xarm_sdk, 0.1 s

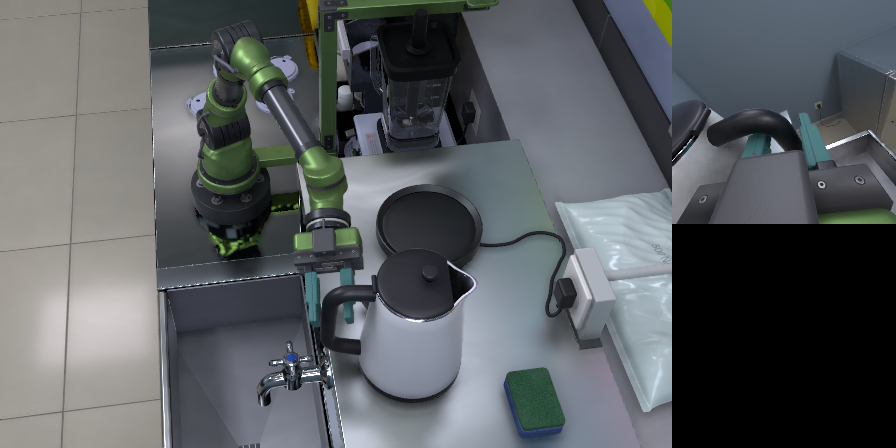R 617 125 142, 97 -10 -24, -15 -97 -18, 38. Camera 1308 17 1197, -63 10 -77, 15 99 1
arm.set_servo_cartesian([617.0, 125.5, 141.7, -143.2, -72.5, -44.1])
arm.set_gripper_position(343)

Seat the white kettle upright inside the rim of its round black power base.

arm.set_servo_cartesian([617.4, 124.1, 141.7, -141.7, -72.3, -45.6])
arm.set_gripper_position(293)
